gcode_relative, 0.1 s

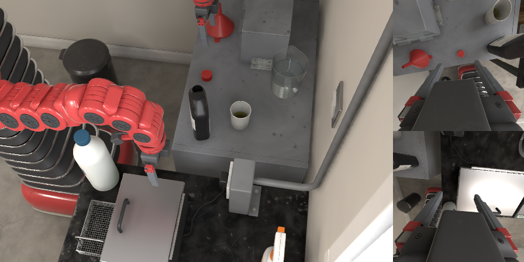R 621 -356 269, 0 0 -100, 0 -100 0, 80. L 671 145 226, 9 -4 -99, -8 -100 3, 80. Camera 855 -813 1351, -13 47 -88, 98 18 -5

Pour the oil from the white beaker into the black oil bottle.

T2 G91 G1 X6.3 Y-7.6 Z-0.6 A-0.6 B-1.8 C-1.5 S80.0
